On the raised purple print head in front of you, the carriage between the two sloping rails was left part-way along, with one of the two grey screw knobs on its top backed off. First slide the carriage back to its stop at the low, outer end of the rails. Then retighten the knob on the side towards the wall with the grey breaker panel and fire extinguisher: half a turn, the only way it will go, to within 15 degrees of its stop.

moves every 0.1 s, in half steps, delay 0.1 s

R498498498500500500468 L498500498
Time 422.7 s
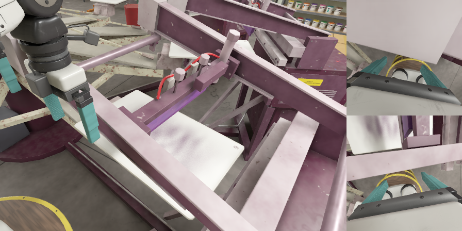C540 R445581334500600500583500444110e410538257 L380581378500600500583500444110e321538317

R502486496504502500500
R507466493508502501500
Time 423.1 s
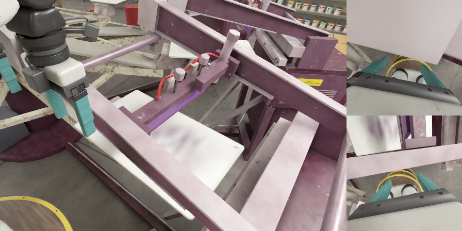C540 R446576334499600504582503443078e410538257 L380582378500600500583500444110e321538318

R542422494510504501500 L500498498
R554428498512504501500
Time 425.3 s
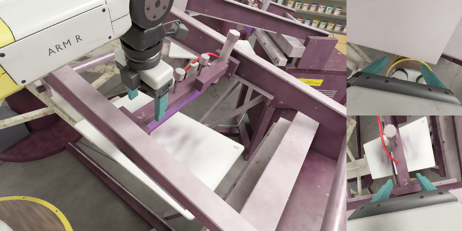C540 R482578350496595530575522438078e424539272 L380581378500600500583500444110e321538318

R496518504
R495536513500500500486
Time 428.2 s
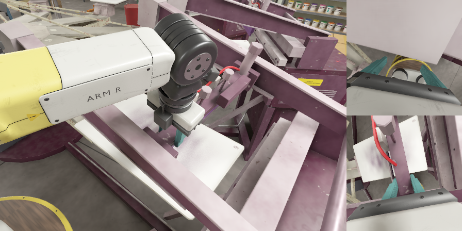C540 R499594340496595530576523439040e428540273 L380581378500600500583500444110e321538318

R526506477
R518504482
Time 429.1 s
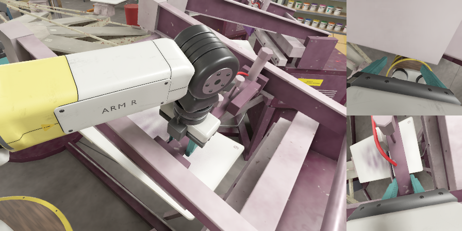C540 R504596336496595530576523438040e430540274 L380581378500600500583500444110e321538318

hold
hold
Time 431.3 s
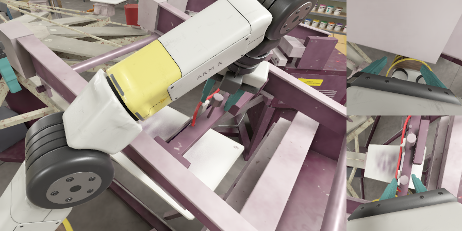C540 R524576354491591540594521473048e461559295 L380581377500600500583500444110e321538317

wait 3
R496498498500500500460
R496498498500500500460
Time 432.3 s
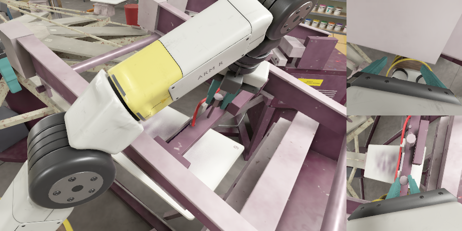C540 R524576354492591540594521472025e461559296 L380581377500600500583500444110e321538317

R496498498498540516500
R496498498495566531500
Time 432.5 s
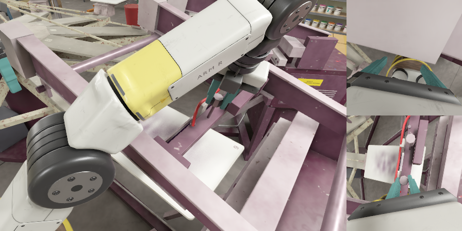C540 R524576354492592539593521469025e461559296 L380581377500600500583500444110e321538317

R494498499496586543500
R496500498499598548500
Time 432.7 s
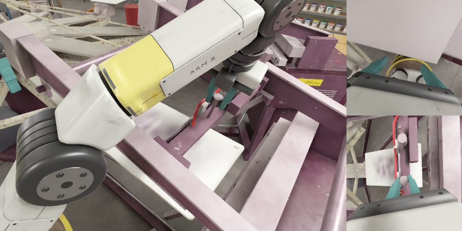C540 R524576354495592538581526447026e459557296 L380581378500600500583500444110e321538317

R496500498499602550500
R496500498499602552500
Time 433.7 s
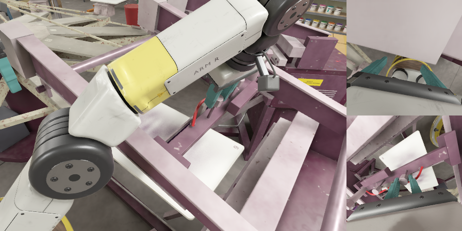C540 R524575355492591540411511456030e461560299 L380581378500600500583500444110e321538317

R495502490491576533500
R495502490494550521500
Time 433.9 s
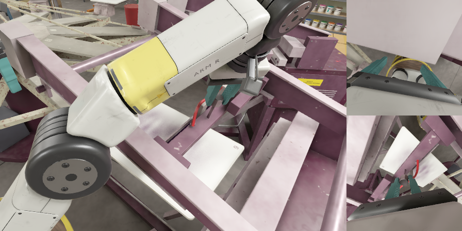C540 R525576355491591541401495490028e460559299 L380581377500600500583500444110e321538317

R493502491497524508500
hold
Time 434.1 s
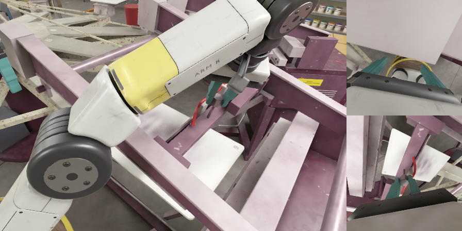C540 R525576355491591541401486510027e460559299 L380581378500600500583500444110e321538317

hold
R493502491495522511500
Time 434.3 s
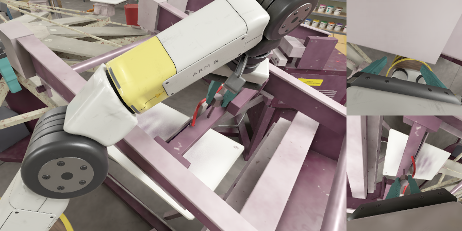C540 R525576355492591541402485513026e459558299 L380581377500600500583500444110e321538317

R493502491494538517500
R493500493495528513500
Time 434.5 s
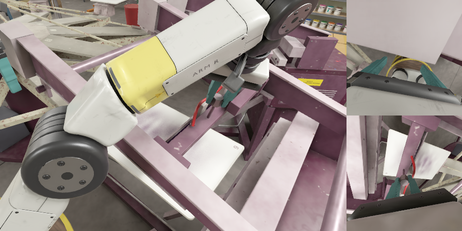C540 R525576355492591541404482520026e460559299 L380581377500600500583500444110e321538317

hold
R493500493
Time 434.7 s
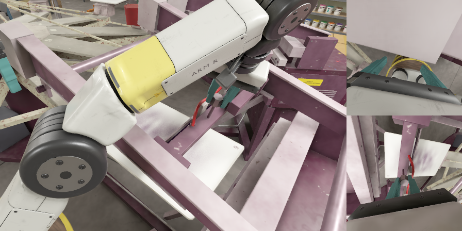C540 R525576355492591541407479529026e459558299 L380581377500600500583500444110e321538317

hold
R493500493496506504518
R493500493498504502500
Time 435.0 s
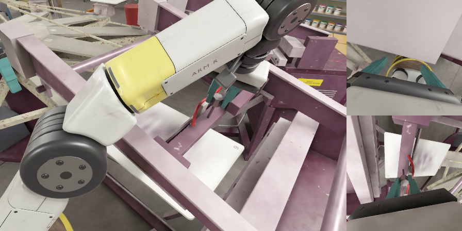C540 R525576355492591541407479529026e459558299 L380581377500600500583500444110e321538317

R495498494498500500534
hold
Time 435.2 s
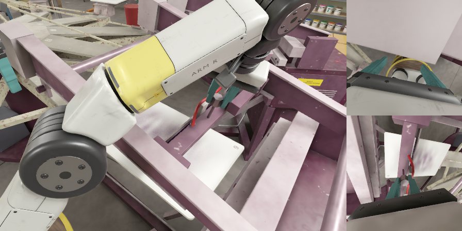C540 R525576355492591541407479529026e459558299 L380581378500600500583500444110e321538317

hold
hold
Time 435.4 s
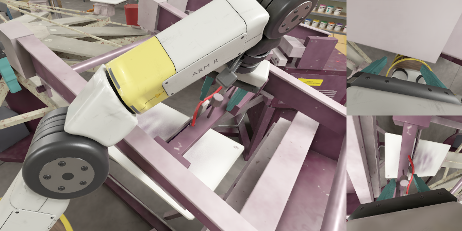C540 R525575354492591540406479529060e460559299 L380581377500600500583500444110e321538317

R496500498
R497490494
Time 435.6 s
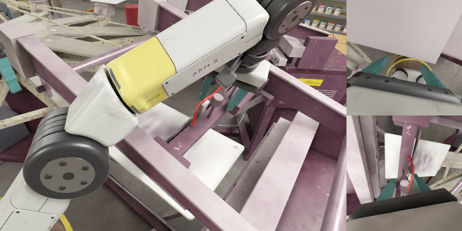C540 R525576354492591540407479529060e460559299 L380581377500600500583500444110e321538317

R497482490
R495484490500498500500
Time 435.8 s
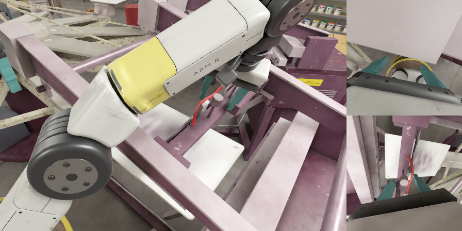C540 R525574353492591540407479529060e461560299 L380581378500600500583500444110e321538317

R495480488e531524491
R491468473502502498500e515504474
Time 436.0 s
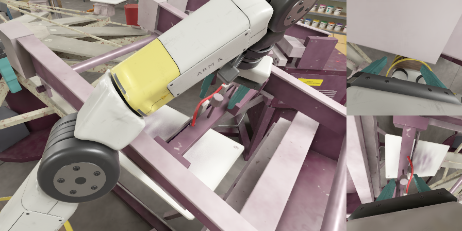C540 R524573353492591540406479528060e463562300 L380581378500600500583500444110e321538317

R485456449504502496500e484474459
R472462443504500496500e444442447
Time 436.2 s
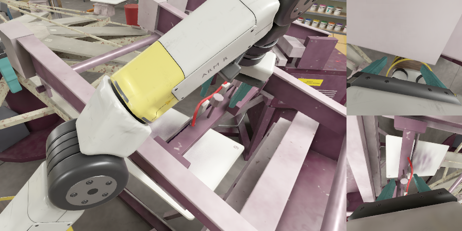C540 R524569349493591541407480529060e465563297 L380581378500600500583500444110e321538317

R464476443504502496500
R463488450504502496500
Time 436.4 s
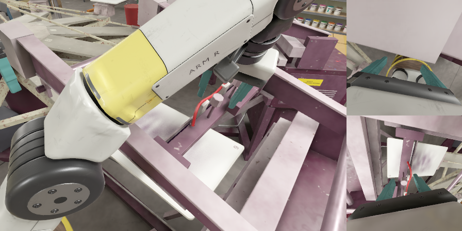C540 R521565343495591542406481529060e459556291 L380581377500600500583500444110e321538317

R470494459
R479498472502500498500
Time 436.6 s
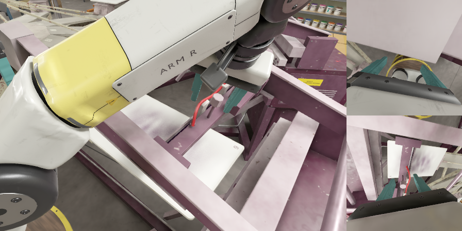C540 R517564337496590543406482529060e450549284 L380581377500600500583500444110e321538317

R486498483
R491498491
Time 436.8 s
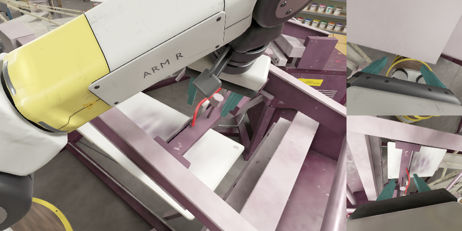C540 R515564335497590544406482529060e445547281 L380581378500600500583500444110e321538318

hold
hold
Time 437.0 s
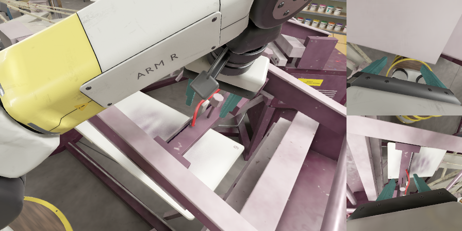C540 R515564334497590544406482529060e444546280 L380581378500600500583500444110e321538318

hold
hold
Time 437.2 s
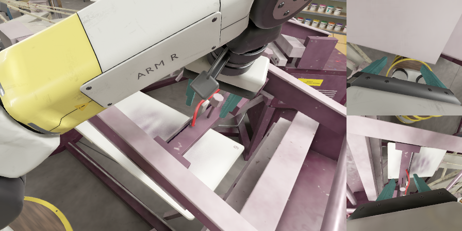C540 R515564334497590544406482529060e444546280 L380581378500600500583500444110e321538318

hold
hold
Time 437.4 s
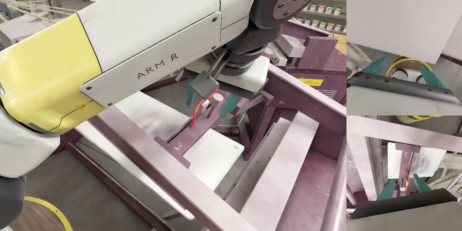C540 R515564334497590544406482529060e444546280 L380581377500600500583500444110e321538317

hold
hold
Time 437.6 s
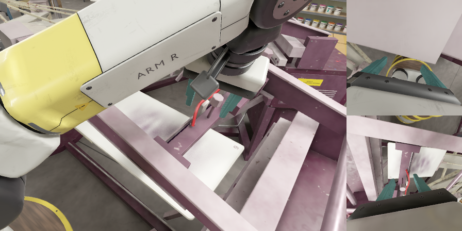C540 R515564334497590544406482529060e444546280 L380581377500600500583500444110e321538317

hold
hold
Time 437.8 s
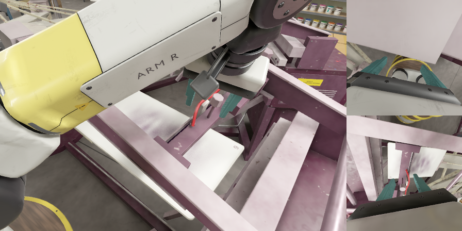C540 R515564334497590544406482529060e444546280 L380581377500600500583500444110e321538317

done
